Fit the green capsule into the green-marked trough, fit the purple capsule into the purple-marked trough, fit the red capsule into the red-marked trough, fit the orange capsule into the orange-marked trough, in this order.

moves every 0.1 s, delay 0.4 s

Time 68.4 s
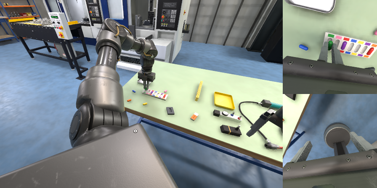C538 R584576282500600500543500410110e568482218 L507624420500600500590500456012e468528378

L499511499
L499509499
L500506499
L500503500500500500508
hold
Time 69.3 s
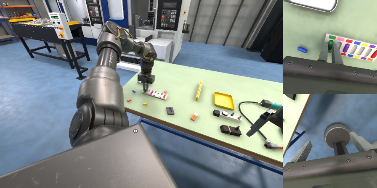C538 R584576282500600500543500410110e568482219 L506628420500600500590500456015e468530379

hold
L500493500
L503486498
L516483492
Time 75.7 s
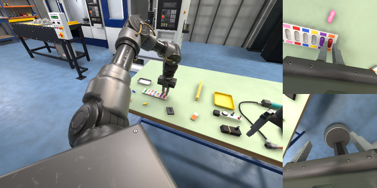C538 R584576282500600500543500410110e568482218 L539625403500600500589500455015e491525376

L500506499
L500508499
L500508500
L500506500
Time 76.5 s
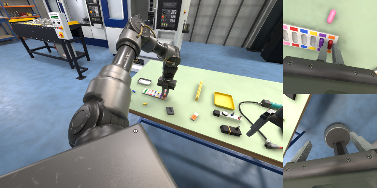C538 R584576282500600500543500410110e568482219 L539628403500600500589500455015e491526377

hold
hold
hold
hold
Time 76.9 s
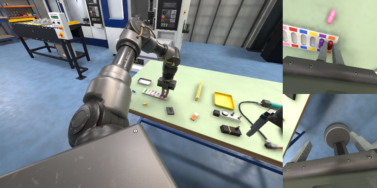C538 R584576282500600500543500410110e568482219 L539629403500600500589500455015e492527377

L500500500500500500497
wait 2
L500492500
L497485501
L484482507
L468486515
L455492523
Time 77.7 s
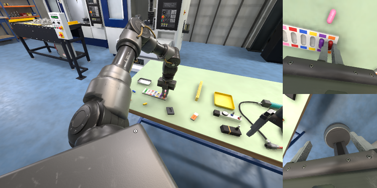C538 R584576282500600500543500410110e568482219 L539629403500600500589500455012e492527377

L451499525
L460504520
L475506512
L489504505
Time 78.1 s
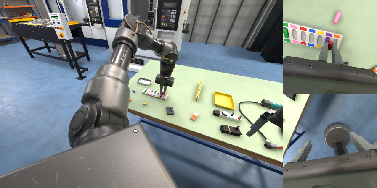C538 R584576282500600500543500410110e567482219 L533623406500600500589500455012e485524377

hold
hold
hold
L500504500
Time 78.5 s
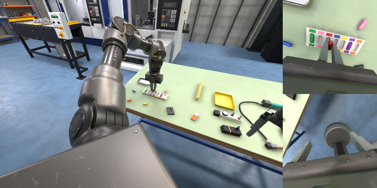C538 R584576282500600500543500410110e568482218 L518624413500600500589500455012e475526378

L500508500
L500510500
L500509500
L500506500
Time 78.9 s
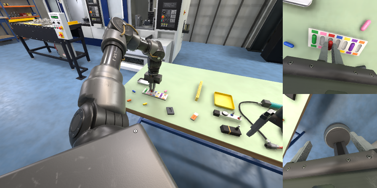C538 R584576282500600500543500410110e568482219 L517624414500600500589500455012e474527378

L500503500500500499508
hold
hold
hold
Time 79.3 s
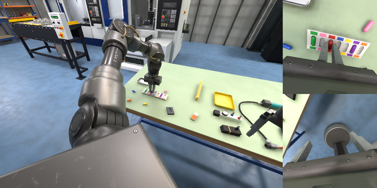C538 R584576282500600500543500410110e568482218 L517628414500600500589500455012e475528379

hold
hold
hold
L500492500
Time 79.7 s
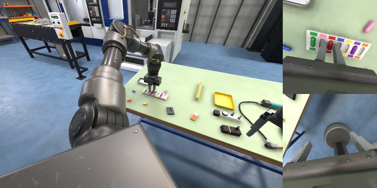C538 R584576282500600500543500410110e568482219 L517629414500600500589500455020e474529379

L500485499500500500508
L495477496500504500500
L487474492500509501500
L471474486500514501500
L457477479500516500500e447493491
L449486474500518500500e439496488
L448495473500518500500e446490483
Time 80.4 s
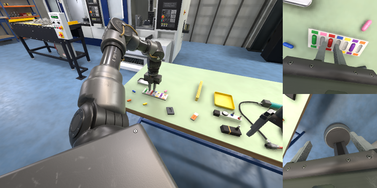C538 R584576282500600500543500410110e568482218 L517624414501600500589499454028e473526378

L447504472500518501500e452489480
L447510472500518501500e456488478
L455516475499518501500e466494483
L464521481499518501500
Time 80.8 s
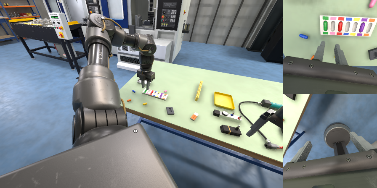C538 R584576282500600500543500410110e568482219 L503615407501600500578500437028e455523375

L478520489500514501500
L490516495500510500500
L498509498
hold
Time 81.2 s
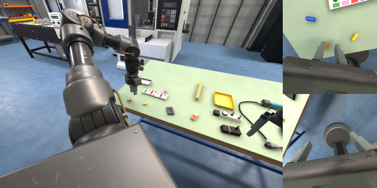C538 R584576282500600500543500410110e568482219 L484618397500600501560500420028e437519367

hold
hold
L499505501500499500500
L499510501500497500500
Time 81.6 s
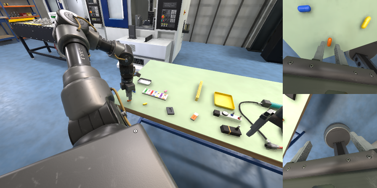C538 R584576282500600500543500410110e568482218 L478625394500600500547500412028e434520366

L499512500
L500511500
L500508499
L500504500
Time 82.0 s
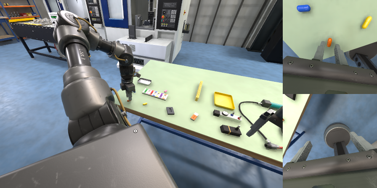C538 R584576282500600500543500410110e568482219 L478626394500600500548500412028e434521366

L500501500
hold
L500500499500500500482
hold
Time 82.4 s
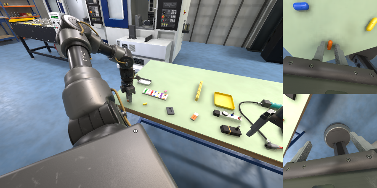C538 R584576282500600500543500410110e568482218 L478630394500600500550500413028e435524368

hold
hold
hold
hold
L500491500
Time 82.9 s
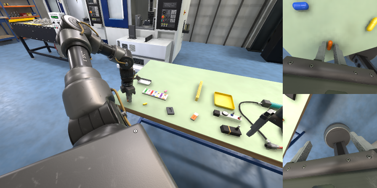C538 R584576282500600500543500410110e568482218 L478630394500600500550500413015e435524368

L501481500500499500500
L505474501500497500500
L513473501500494500500
L528475504500491500500
L542478506500489500500e525503513
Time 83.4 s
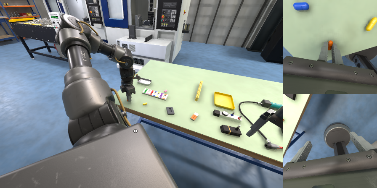C538 R584576282500600500543500410110e568482218 L478627394500600500550500413012e434522367

L551483508500488501500e535505517
L554487509500487501500e544501517
L555492508500487500500e550496514
L557495508500488499500e554491510
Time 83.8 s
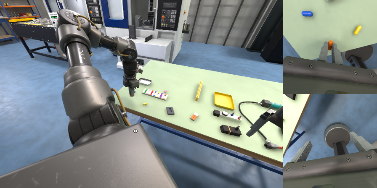C538 R584576282500600500543500410110e568482219 L485618395501600500557500418012e436520367

L557500508500488499500e557490506
L558503508500488499500e559494504
L557508508500488499500
L554512508500488499500
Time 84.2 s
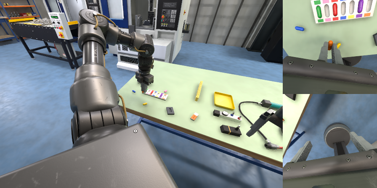C538 R584576282500600500543500410110e568482218 L505614398499600500571501429012e452520373

L545518507501488499500
L534520505501488499500
L520518503501491499500
L509513502500494499500
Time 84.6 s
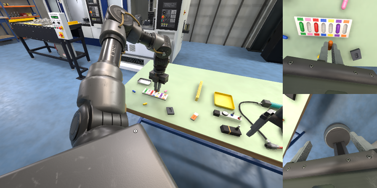C538 R584576282500600500543500410110e568482219 L527616401499600500581500442012e475517375

L503507501500497499500
hold
hold
hold
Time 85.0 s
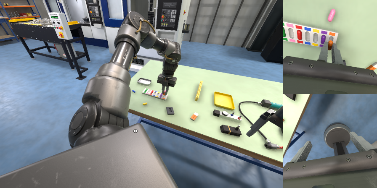C538 R584576282500600500543500410110e568482218 L538623403499600500589501454012e490522375

L499504500
L500508500
L500510500
L500508500
L500506500
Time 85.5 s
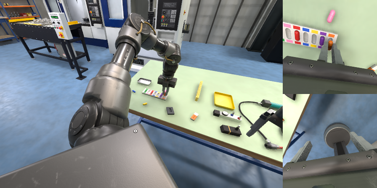C538 R584576282500600500543500410110e568482219 L539624403500600500589500455012e491523376

L500503500500499500503
L500501500
hold
hold
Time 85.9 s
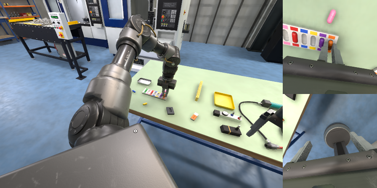C538 R584576282500600500543500410110e568482218 L539628403500600500589500455012e492525376

hold
hold
L500493500
L500484500501500500540
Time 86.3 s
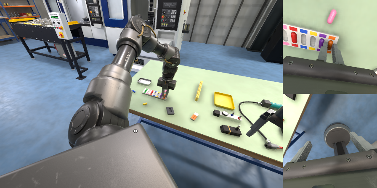C538 R584576282500600500543500410110e568482219 L539629403500600500590500456015e492526376

L500475498501501500540
L498467495500501500540
L493458487500500500532
L488453479
L485458473
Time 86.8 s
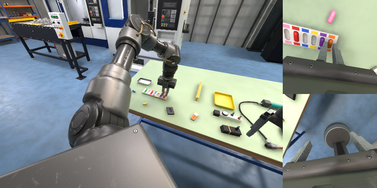C538 R584576282500600500543500410110e568482218 L539625403500600500590500456021e491524376

L484467473
L488479478
L492488486
L496495493
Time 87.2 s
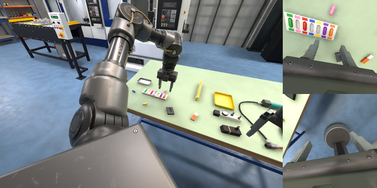C538 R584576282500600500543500410110e568482218 L536609398500600501590500456060e485516373

hold
hold
hold
hold
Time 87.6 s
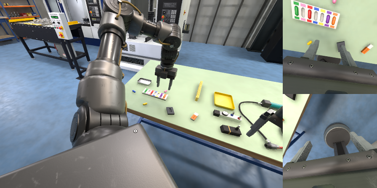C538 R584576282500600500543500410110e568482219 L532601391500600501590500456060e476510371

hold
hold
hold
hold
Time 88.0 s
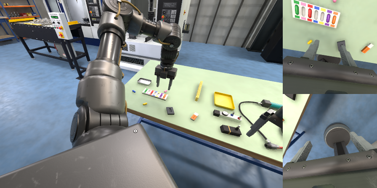C538 R584576282500600500543500410110e568482219 L532601390500600500590500456060e476510371

hold
hold
hold
